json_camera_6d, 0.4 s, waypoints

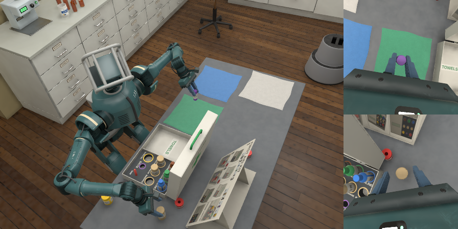R -56 415 1300, 56 51 65, 9 74 -67, 63. L 137 -130 1694, 50 75 44, -52 66 -54, 23. Base. Camera 1343, -8 -67 -74
{"right": {"position": [-0.056, 0.415, 1.300], "rotation": [0.821, -0.435, -0.369, 0.093, 0.741, -0.665], "gripper": 0.063}, "left": {"position": [0.137, -0.130, 1.694], "rotation": [0.696, -0.041, -0.717, -0.517, 0.665, -0.540], "gripper": 0.023}, "base": [0.000, 0.000, 0.000]}

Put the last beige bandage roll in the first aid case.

{"right": {"position": [-0.051, 0.446, 1.334], "rotation": [0.820, -0.440, -0.366, 0.101, 0.740, -0.665], "gripper": 0.063}, "left": {"position": [0.137, -0.130, 1.694], "rotation": [0.696, -0.041, -0.717, -0.517, 0.665, -0.540], "gripper": 0.018}, "base": [0.000, 0.000, 0.000]}
